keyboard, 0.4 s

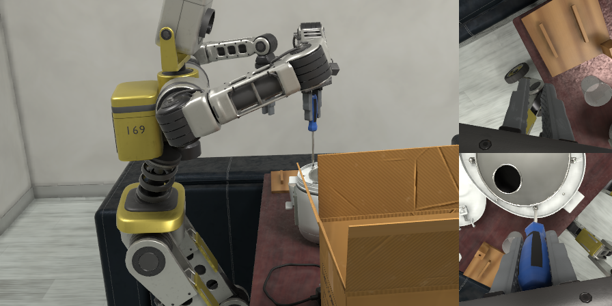R 185 496 1672, -1 100 -2, -70 -2 -71, 24. L 83 574 2014, -1 100 0, 72 0 -70, 15. Base. Camera 817, -2 33 94, 100 7 0

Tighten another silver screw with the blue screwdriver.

R> s1 e9 x24
